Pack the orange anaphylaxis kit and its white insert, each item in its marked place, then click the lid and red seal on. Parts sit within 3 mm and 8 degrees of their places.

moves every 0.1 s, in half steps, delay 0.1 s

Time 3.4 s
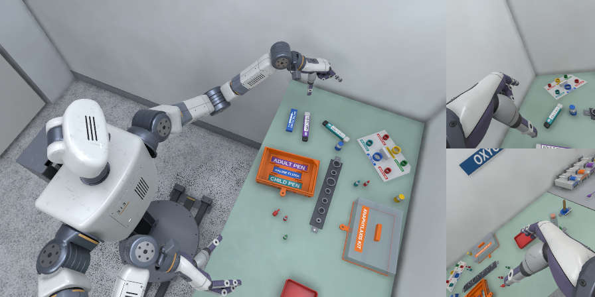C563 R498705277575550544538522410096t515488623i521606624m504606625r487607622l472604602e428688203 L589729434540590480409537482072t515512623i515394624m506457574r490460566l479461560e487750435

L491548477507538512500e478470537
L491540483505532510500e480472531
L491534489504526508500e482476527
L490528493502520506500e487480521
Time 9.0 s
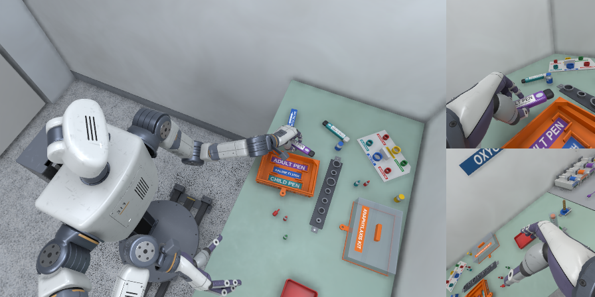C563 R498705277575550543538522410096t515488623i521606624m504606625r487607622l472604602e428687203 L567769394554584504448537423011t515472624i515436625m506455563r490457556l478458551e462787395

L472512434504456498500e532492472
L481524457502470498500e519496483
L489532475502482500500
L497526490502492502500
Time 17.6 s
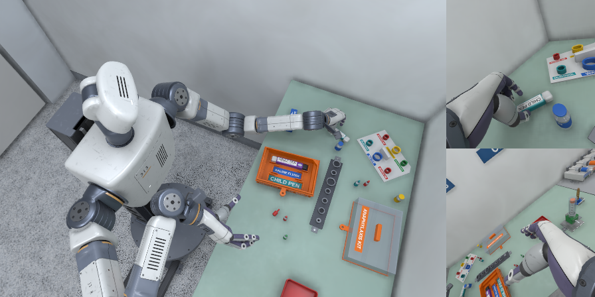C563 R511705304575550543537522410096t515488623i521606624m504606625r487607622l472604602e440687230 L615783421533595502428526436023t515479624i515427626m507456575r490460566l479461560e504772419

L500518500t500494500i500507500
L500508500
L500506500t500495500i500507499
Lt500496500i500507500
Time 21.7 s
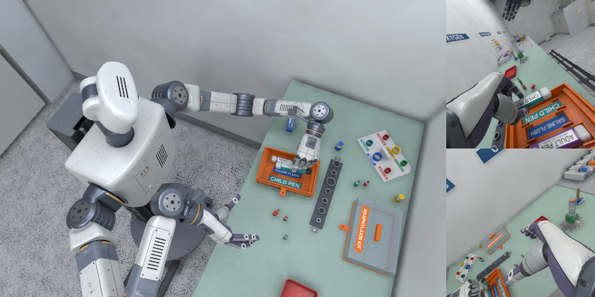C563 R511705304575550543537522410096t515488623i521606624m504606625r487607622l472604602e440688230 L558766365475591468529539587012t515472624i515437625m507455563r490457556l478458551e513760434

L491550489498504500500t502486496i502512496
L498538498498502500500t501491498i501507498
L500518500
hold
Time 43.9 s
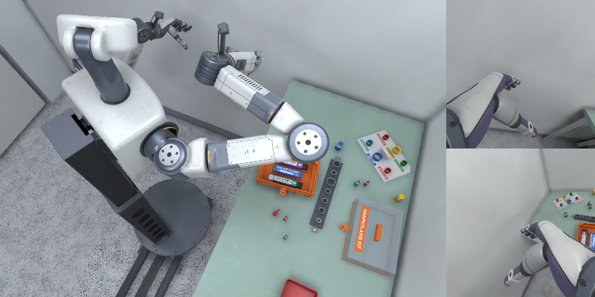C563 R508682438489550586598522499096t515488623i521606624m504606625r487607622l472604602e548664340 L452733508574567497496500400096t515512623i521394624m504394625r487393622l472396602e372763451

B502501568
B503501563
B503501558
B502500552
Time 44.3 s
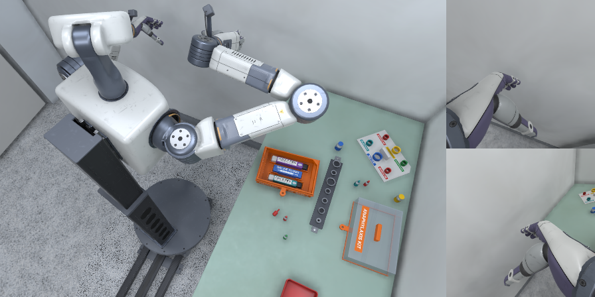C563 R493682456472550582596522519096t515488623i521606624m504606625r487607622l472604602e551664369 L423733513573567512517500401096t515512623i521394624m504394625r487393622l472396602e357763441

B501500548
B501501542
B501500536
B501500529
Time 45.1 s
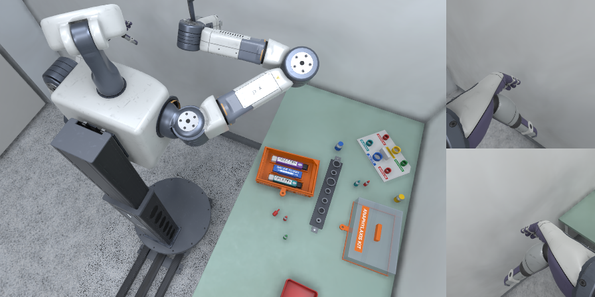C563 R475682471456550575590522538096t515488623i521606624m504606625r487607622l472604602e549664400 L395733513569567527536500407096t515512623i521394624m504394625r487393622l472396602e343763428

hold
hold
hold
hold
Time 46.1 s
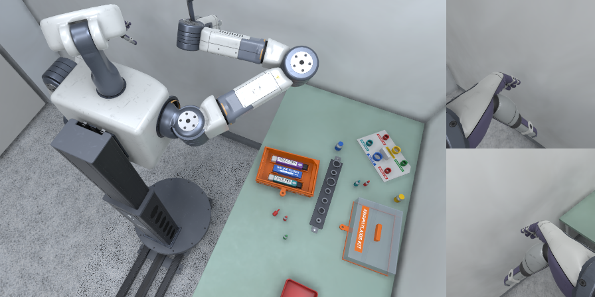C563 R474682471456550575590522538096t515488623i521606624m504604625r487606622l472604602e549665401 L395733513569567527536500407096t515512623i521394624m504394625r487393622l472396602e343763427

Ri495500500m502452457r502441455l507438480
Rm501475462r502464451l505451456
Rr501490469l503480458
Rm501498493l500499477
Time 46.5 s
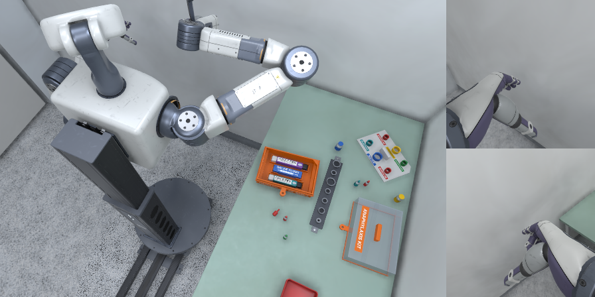C563 R474682471456550575590522538072t515488623i515605624m505545584r489541581l478540584e549665401 L395733513569567527536500407096t515512623i521394624m504394625r487393622l472396602e343763427

Rm501499495r501500498l501500495
Rr501500498l501500498
Rl501500498
R498502500500500502500r500500498l500501497
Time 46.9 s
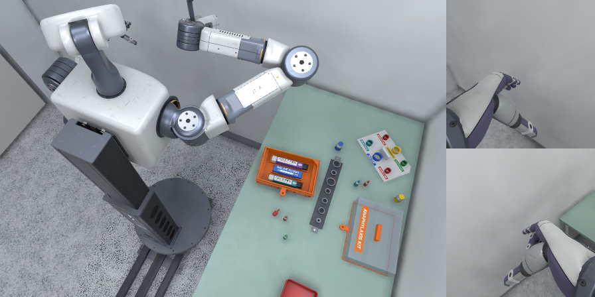C563 R474682471456550575590522538072t515488623i515605624m507543575r490539570l479538562e549664401 L395733513569567527536500407096t515512623i521394624m504394625r487393622l472396602e343763427

R496504500498498506500r500500498l500500499
R490508499497498510500r500500498l500500499
R484510499495496518500
R476516499492494526500r500501499
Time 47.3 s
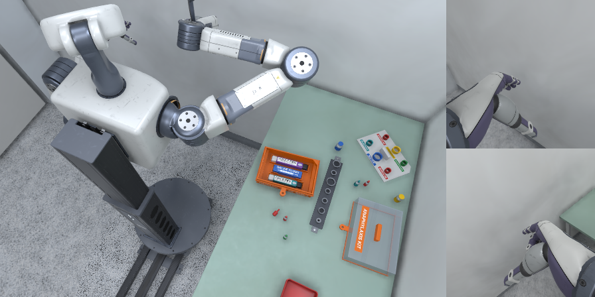C563 R473683471454549574589526538072t515488623i515605624m507543574r490539568l479539560e549665401 L395733513569567527536500407096t515512623i521394624m504394625r487393622l472396602e343763427

R472518496490494531500
R466520494490494537500
R460520492487494545500
R457520489483494553500
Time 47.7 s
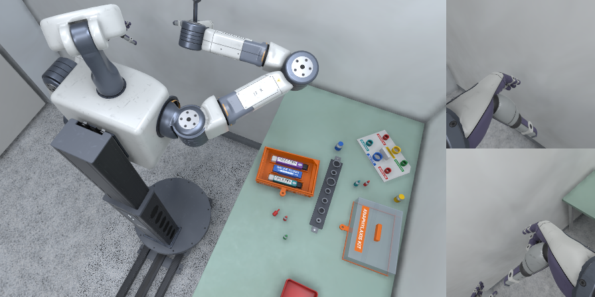C563 R466686470439541568577550539072t515488623i515605624m507543574r490540567l479539559e550673401 L395733513569567527536500407096t515512623i521394624m504394625r487393622l472396602e343763427

R453516487480496559500
R451510485476496565500
R451504483474496573500
R455494483471498578500
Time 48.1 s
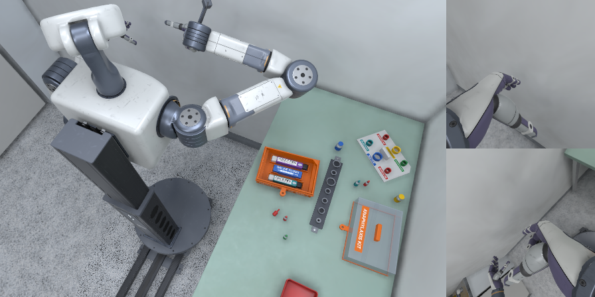C563 R457688467425524562552579533072t515488623i515605624m507543574r490540567l479539559e551680401 L395733513569567527536500407096t515512623i521394624m504394625r487393622l472396602e343763427

R459486481467502584500e503572484
R465476482463502586500e501572482
R473468484458504592500e501576476
R487460489454504595500
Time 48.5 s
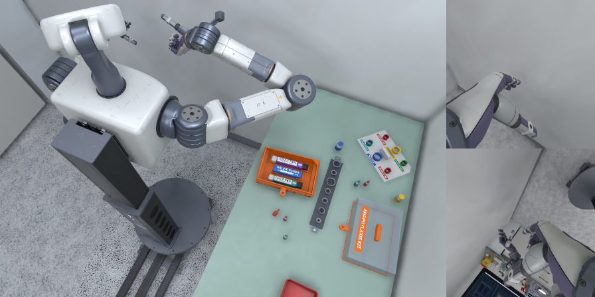C563 R448685463421492561499599511072t515488623i515605624m507543574r490540567l479539559e552694398 L395733513569567527536500407096t515512623i521394624m504394625r487393622l472396602e343762427

R502452492450506601500
R520446499450506601500
R538444504447508605500e493572451
R557446514445508609500e489574447
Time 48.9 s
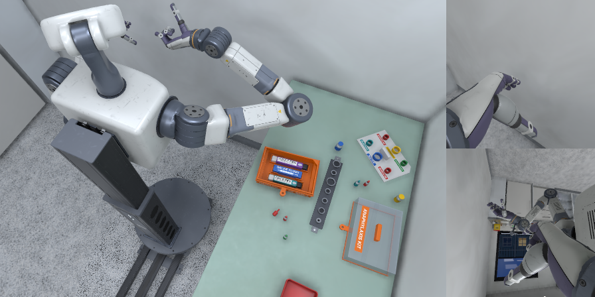C563 R448674462440466572435573481072t515488623i515605624m507543574r490540567l479539559e552707391 L395733513569567527536500407096t515512623i521394624m504394625r487393622l472396602e343763427

R575454519445508611500e485568443
R597462526445508613500e486562437
R617474527447508615500e484558433
R633490528451510615500e482554431
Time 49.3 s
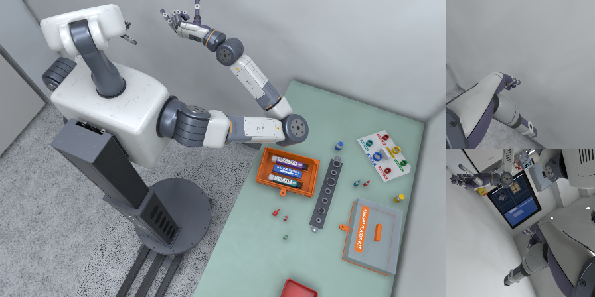C563 R464664467474465590404496471072t515488623i515605624m507543574r490540567l479539559e550721380 L395733513569567527536500407096t515512623i521394624m504394625r487393622l472396602e343762427

R647508527453512615500e478548429
R657526524457514616500e478538427
R665548518461518616500e479530425
R666566506469522614500e479524425
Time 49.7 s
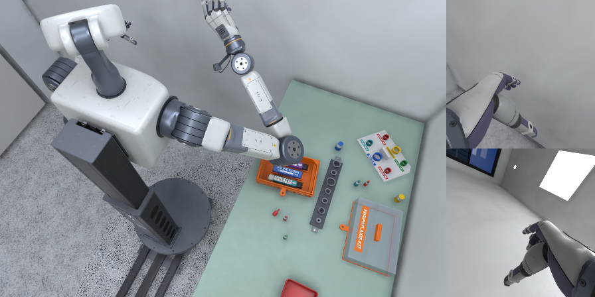C563 R494666472501489599439421492072t515488623i515605624m507543574r490540567l479539559e546730365 L395733513569567527536500407096t515512623i521394624m504394625r487393622l472396602e343762427

R667582494473526611500e479518425
R664596480477530607500e480510427
R654608465480534603500e482502429
R643616451484538597500e482496431
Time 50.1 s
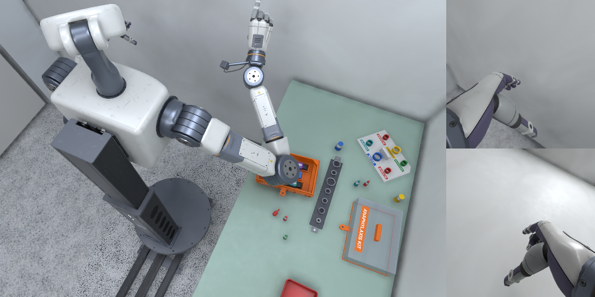C563 R529682472515516598513402514072t515488623i515605624m507543574r490540567l479539559e542733350 L395733513569567527536500407096t515512623i521394624m504394625r487393622l472396602e343763427

R630618438489542589500e482492435
R619618425491546582500e484488441
R605618416491550576500e487484445
R590612407492550568500e487482449
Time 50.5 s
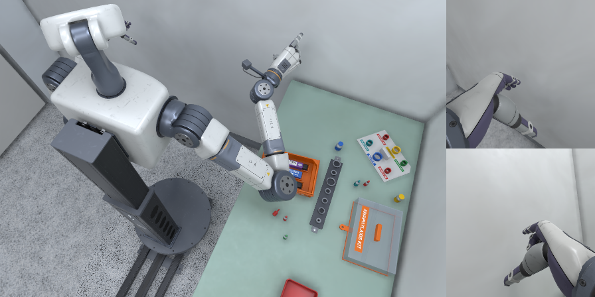C563 R556707459523537590573432509072t515488623i515605624m507543574r490540567l479539559e538732335 L395733513569567527536500407096t515512623i521394624m504394625r487393622l472396602e343762427

R574604402492550560500e489480453
R560596399493550554500e491478457
R548584401493550546500e492476463
R538574402494548540500e494476468
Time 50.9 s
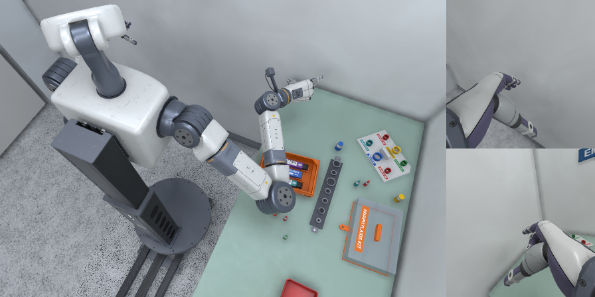C563 R574731437534555576594474477072t515488623i515605624m507543574r490540567l479539559e535727323 L395733513569567527536500407096t515512623i521394624m504394625r487393622l472396602e343762427

R530566406494546532500e496476472
R521556411492542528500e497478476
R515544421493538524500e499478480
R510536429493534520500e499480482
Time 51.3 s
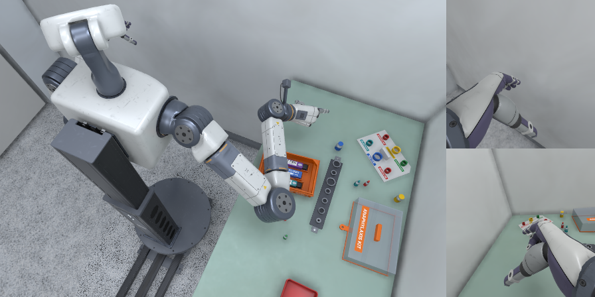C563 R580745417542566562586493449072t515488623i515605624m507543574r490540567l479539559e533723317 L395733513569567527536500407096t515512623i521394624m504394625r487393622l472396602e343763427

R508528440495528514500e499484486
R505522450495522510500e499486488
R502518460496518508500e500488492
R502512472496514506500e500492496
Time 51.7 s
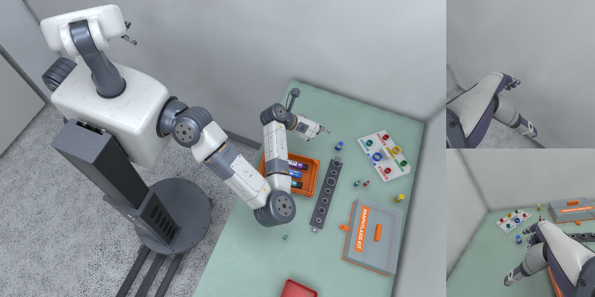C563 R582750406545572553576499436072t515488623i515605624m507543574r490540567l479539559e533720315 L395733513569567527536500407096t515512623i521394624m504394625r487393622l472396602e343763427

R501506482498508504500e498496498
Re500498500
hold
hold
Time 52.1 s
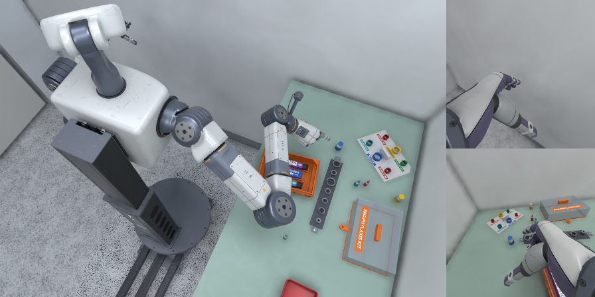C563 R582752401546574548572500431072t515488623i515605624m507543574r490540567l479539559e533719314 L395733513569567527536500407096t515512623i521394624m504394625r487393622l472396602e343763427

hold
hold
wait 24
R530504496500504500500
R565506492500508500500e509496509
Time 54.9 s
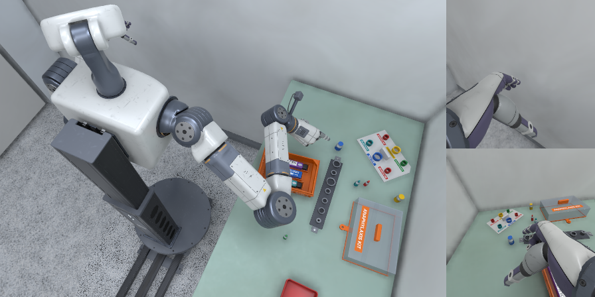C563 R582752401546574548572500431072t515488623i515605624m507543574r490540567l479539559e533719314 L395733513569567527536500407096t515512623i521394624m504394625r487393622l472396602e343763427

R597508490500512500500e519490517
R613510489500514500500t500505502i500490502e528486528
R619512487500518500500t500512502i500483502e536484536
R619512487500522500500i500484501e541480545
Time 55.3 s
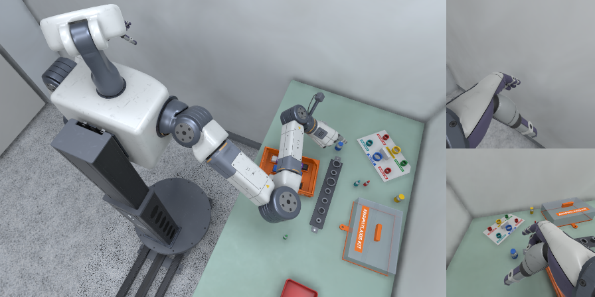C563 R602754399550574544566500425066t515491624i515599625m507543574r490540567l479539559e536718317 L395733513569567527536500407096t515512623i521394624m504394625r487393622l472396602e343762427

R617514487498524500500t500512500i500491500e545478555
R619518487498524500500t500509500e542484563
R615524487500524500500t500503500i500494500r500500499
R613528487500524500500t500501500i500499500
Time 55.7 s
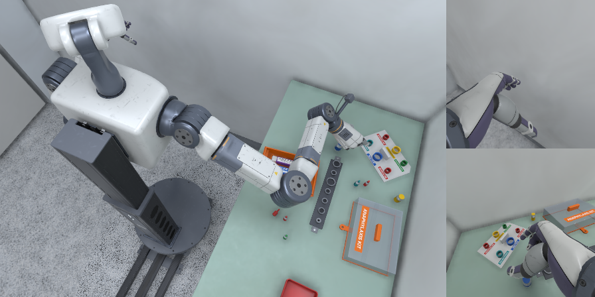C563 R627757396557575535552500415045t515505625i515586626m507543574r490540567l479539559e545714328 L395733513569567527536500407096t515512623i521394624m504394625r487393622l472396602e343762427

R613532487500524500500t500509500i501491500m500500499
R613534489500522498500t501524498i502479497m500500497r500500497l500501498
R599538492500516498500t500499500i500501500m499500500r499500500l500500501
R582540495498512500500t500492499i499511500m500500501r500500501l500500501
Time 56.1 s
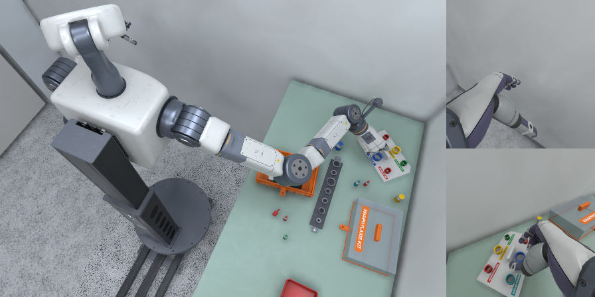C563 R652765392562574525537501407023t516519625i516571625m506543572r490540564l479539558e549722352 L395733513569567527536500407096t515512623i521394624m504394625r487393622l472396602e343762427

R556540497498508500500t499488500i499515501
R530540502
R512530501500502498500
R502514500500502498500
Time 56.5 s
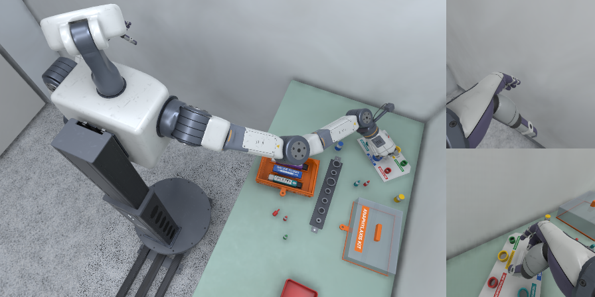C563 R660772392562575523534500406042t515507625i515586626m507543574r490540566l479539560e550723365 L395733513569567527536500407096t515512623i521394624m504394625r487393622l472396602e343762427

R500500500
hold
R500500502
R500510502
R498530502
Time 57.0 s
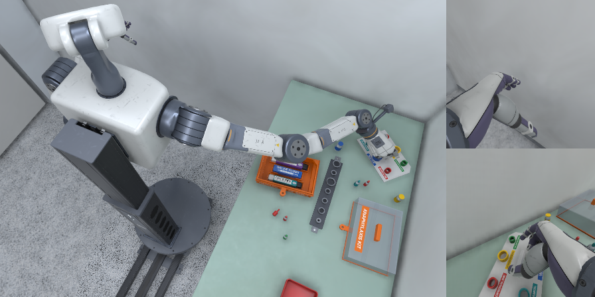C563 R661772392563574522533500406043t515507625i515586626m507543574r490540566l479539560e550723367 L395733513569567527536500407096t515512623i521394624m504394625r487393622l472396602e343762427

R498542500
R498542500
R500534500
R500524500
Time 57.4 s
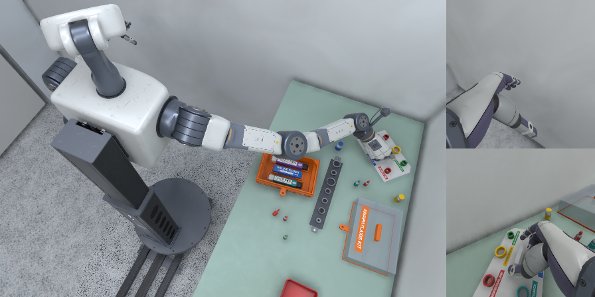C563 R660779392563574522533500406043t515507625i515586626m507543574r490540566l479539560e549725371 L395733513569567527536500407096t515512623i521394624m504394625r487393622l472396602e343762427

R500514500t500505500i500496500
R500508500
R500504500t500505500i500496500
Rt500504500i500495500
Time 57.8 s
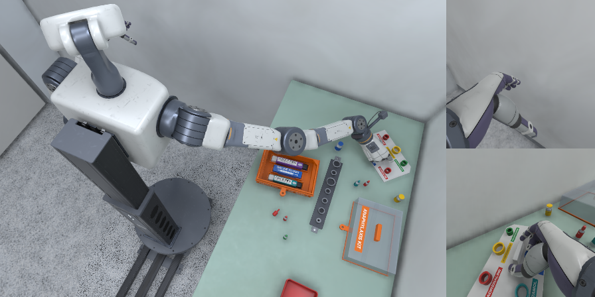C563 R660783392563574522533500406038t515510625i515583626m507543574r490540566l479539560e548725375 L395733513569567527536500407096t515512623i521394624m504394625r487393622l472396602e343762427

hold
Rt500503500i500495500
Rt501503500i500495500
Rt501504500i500498500
Ri500495499
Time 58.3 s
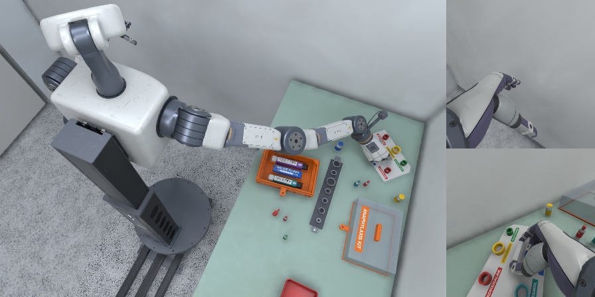C563 R660783392563574522533500406031t515515625i515577626m507543574r490540566l479539560e548724375 L395733513569567527536500407096t515512623i521394624m504394625r487393622l472396602e343762427

Rt501515498i502484497m500500498r500500498l500500498
Rt502525494i503474493m500500497r500500497l501500497
R500496500500498500500t502529493i503473493m500500497
R500470500t502530492i503471492m500500497r500500497l501501497
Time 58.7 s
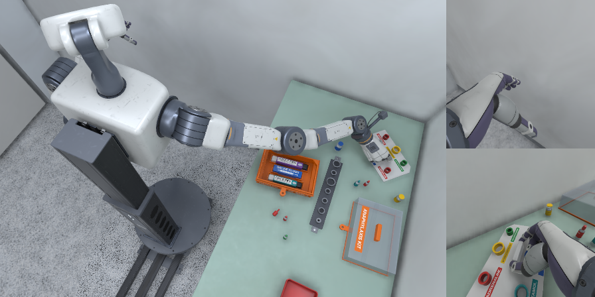C563 R660783392563574522533500406028t515516624i515575625m507543572r491540564l479539557e548724375 L395733513569567527536500407096t515512623i521394624m504394625r487393622l472396602e343762427

R498442498500496500500m500500497r500500497
R488426495500492500500m500500497l500500498
R475426490500488498500m500500497r500500497l500500498e504484394
R453442487500486498500e503468378
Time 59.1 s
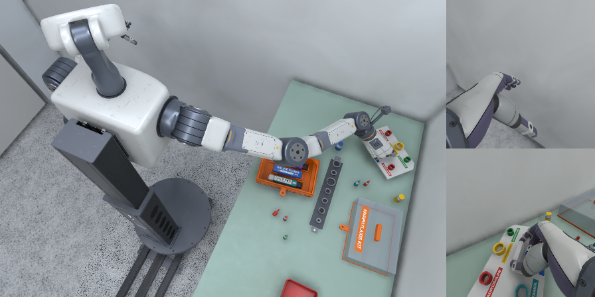C563 R659772392562574525537500407027t515517624i514576625m507543568r491540561l479540555e549725364 L395733513569567527536500407096t515512623i521394624m504394625r487393622l472396602e343762427

R433466484500484500500m500500497r499500497l500501498e498454372
R421482483500482500500
R425486483500482500500e490442399
R431488486500482500500t502528493m500501498r500501499l500501499e483462421
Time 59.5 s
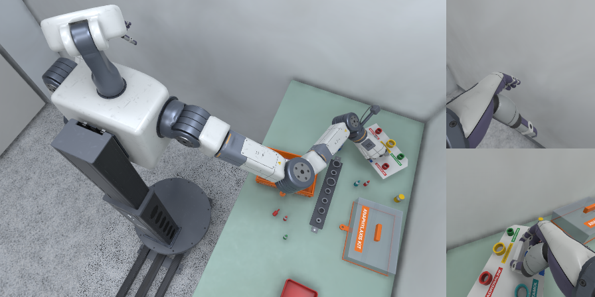C563 R644765388560574532549499413027t515517624i514576625m507543565r490540558l478541552e548714335 L395733513569567527536500407096t515512623i521394624m504394625r487393622l472396602e343763427

R435490488502482500500e470490430
R429490486502480500500e448526427
R411488479500474498500m500501499r500501499l500501499e419558415
R396482470500468498500e402554406
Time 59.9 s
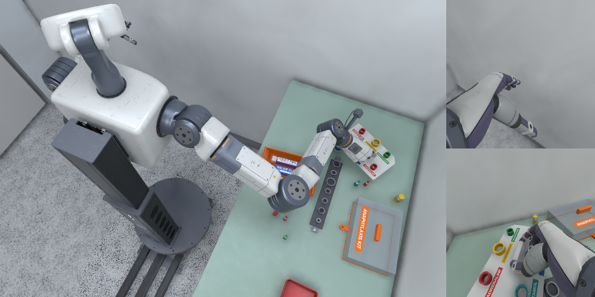C563 R630763387555574540559499419028t515517624i514576625m507544563r490541557l478541552e543714324 L395733513569567527536500407096t515512623i521394624m504394625r487393622l472396602e343762427

R386478465500466496500e394530401
R380480469502464496500t501529493r500502499e381526411
R378492470502462496500e358550429
R376500470502462498500e339564448
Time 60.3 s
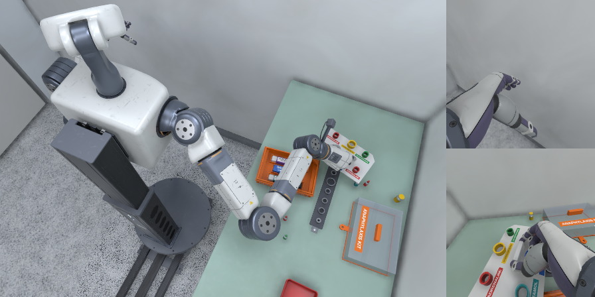C563 R603760380543572554579498439028t513517624i514576625m507545562r490543556l478542551e514725302 L395733513569567527536500407096t515512623i521394624m504394625r487393622l472396602e343762427

R375504472502464498500e332560466
R375504474502466496500e331544480
R377506472502470496500e334526490
R383508473502474498500e344506496
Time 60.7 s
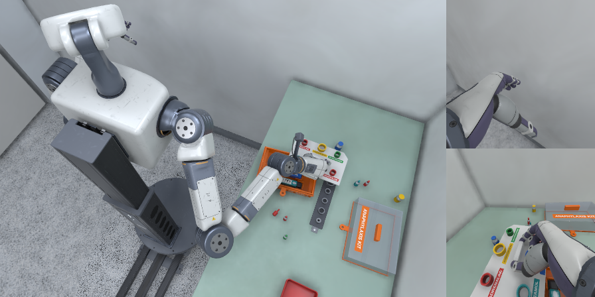C563 R580761375532571562590497457028t513517624i514576625m507545562r490543556l478542551e488734297 L395733513569567527536500407096t515512623i521394624m504394625r487393622l472396602e343763427

R399512478500480500500e376482492
R419518483500484500500
R448530491500488500500t504529493
R472534494
